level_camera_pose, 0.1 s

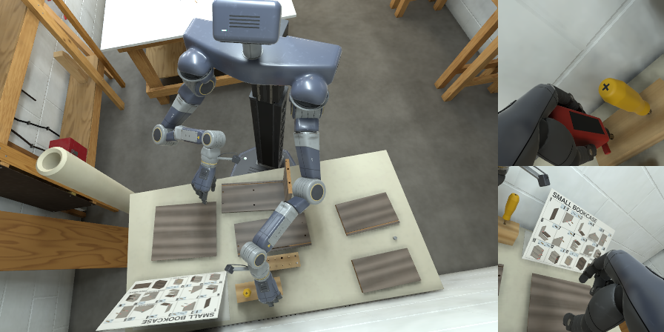R -241 986 305, -10 96 -27, -34 -29 -90, 33, tips 16 14 125, 15 79 125, 7 44 74, -10 40 66, -22 40 59. L -17 1095 -40, 18 98 3, -15 0 99, 38, tips 14 -19 124, 20 -72 126, 4 -72 126, -14 -63 122, -28 -66 109. Base. Camera 2031, -7 91 40, 100 8 0
R440747326490596473466471410033t500500500i500500500m500500500r500500500l500500500 L496774240518598503485500599038t500500500i500500500m500500500r500500500l500500500 B500500500

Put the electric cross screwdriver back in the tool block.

R440747326490596473466471410032 L496773240518598503485500599042t500503500i500497500m499498500r501497500l500496500
